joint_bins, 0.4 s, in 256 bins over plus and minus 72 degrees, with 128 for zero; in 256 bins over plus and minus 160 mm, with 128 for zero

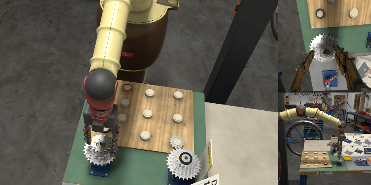R joints 2 49 11 51 0 67 0, 824 -31 159, 1 0 -100, 5 100 1, 66. Torso joints 266. Base. Camera 1315 48 1023, -64 2 -77, -8 99 10

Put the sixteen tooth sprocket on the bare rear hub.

128 128 129 128 128 127 128 115 128 128 128 128
